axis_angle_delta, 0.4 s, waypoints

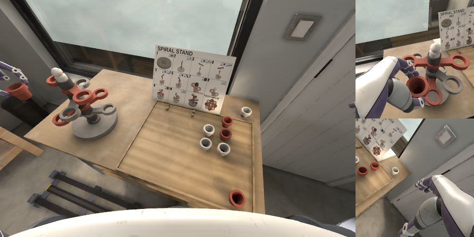R 304 -450 349, 0 0 -100, 100 0 0, 96, tips 15 -12 123, 21 106 124, 4 106 125, -13 107 122, -28 104 102. L 491 553 298, -14 -49 -86, -97 24 2, 47, tips 15 -15 124, 24 -77 126, 7 -77 125, -10 -42 56, -22 -42 51. Base. Head 0 52. Camera 125 0 594, 62 0 -79, 0 -100 0

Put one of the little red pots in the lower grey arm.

right position: 0.0 0.0 -0.1
left position: 3.1 4.0 -7.0; rotation: 0.11 -0.04 0.99 4.7; gripper: 3.2; thumb: 0.1 -1.7 -0.3; index: -0.1 0.8 -0.1; middle: 0.0 1.0 -0.2; ring: 0.0 0.0 0.0; little: 0.1 0.0 0.0
base: 0.0 0.0 0.0
